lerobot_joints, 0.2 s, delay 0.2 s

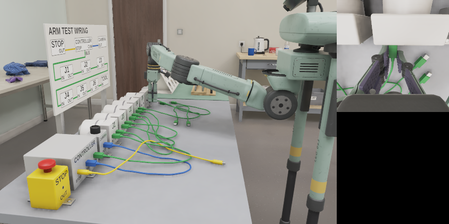R joints 3 106 91 61 -103 -96 -65, 759 -364 52, 4 0 -100, 0 -100 0, 15. Torso joints 577. Base. Camera 462 1048 398, 15 -95 -28, -99 -15 0
{"j1.pos": 3.2, "j2.pos": 106.4, "j3.pos": 91.1, "j4.pos": 61.3, "j5.pos": -102.9, "j6.pos": -95.9, "j7.pos": -65.2, "grip.pos": 12, "t1.pos": 576.7, "forward.pos": 0.0, "left.pos": 0.0, "turn_left.pos": 0.0}

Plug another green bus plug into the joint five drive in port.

{"j1.pos": 5.2, "j2.pos": 105.7, "j3.pos": 91.5, "j4.pos": 56.1, "j5.pos": -101.8, "j6.pos": -96.4, "j7.pos": -61.9, "grip.pos": 0, "t1.pos": 576.7, "forward.pos": -0.3, "left.pos": 0.1, "turn_left.pos": 0.0}
